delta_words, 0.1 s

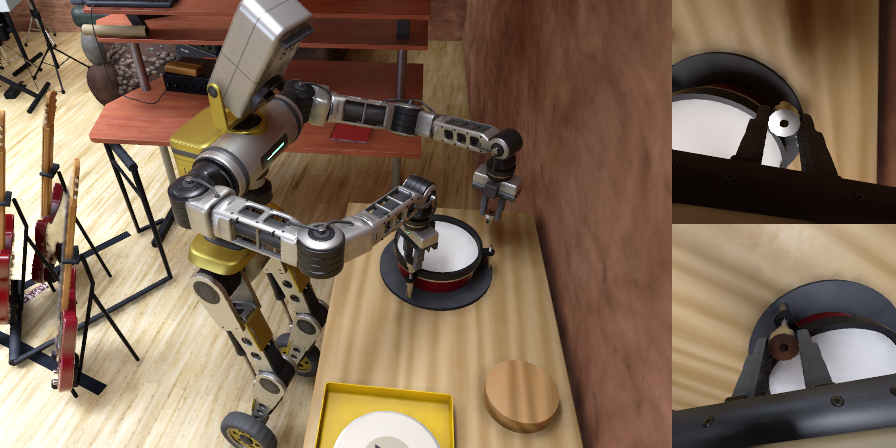R 154 922 913, 0 100 0, -49 0 87, 28. L 373 913 1073, -1 100 0, 81 0 -58, 29. Base. Camera 1060, -2 66 75, 100 3 0

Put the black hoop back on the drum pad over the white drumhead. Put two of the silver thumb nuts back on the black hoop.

R left 1 down 3 tipaway 0 close 9 L left 2 up 2 near 28 ccw 22 close 11 B500500500
